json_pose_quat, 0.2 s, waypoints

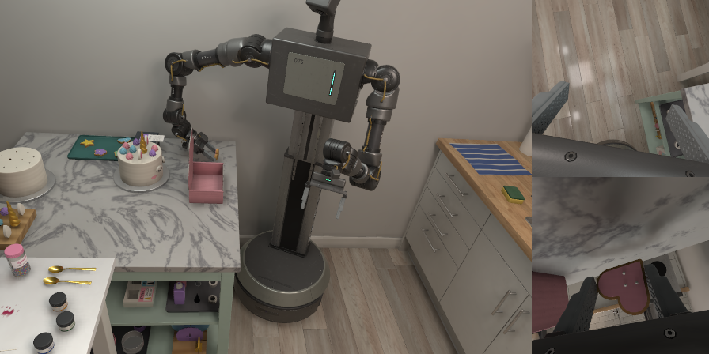R 52 -432 864, -19 76 -62, -98 -20 5, 54. L 521 169 1099, 53 0 -85, 1 -100 0, 110. Base. Camera 1569 238 1953, -78 -20 -59, -32 94 10
{"right": {"position": [0.052, -0.432, 0.864], "rotation": [0.257, -0.690, 0.578, 0.353], "gripper": 0.054}, "left": {"position": [0.521, 0.169, 1.099], "rotation": [0.000, 0.961, 0.004, 0.276], "gripper": 0.110}, "base": [0.000, 0.000, 0.000]}

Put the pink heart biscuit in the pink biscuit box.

{"right": {"position": [0.052, -0.430, 0.870], "rotation": [0.283, -0.723, 0.543, 0.321], "gripper": 0.051}, "left": {"position": [0.521, 0.169, 1.098], "rotation": [-0.002, 0.963, 0.004, 0.271]}}
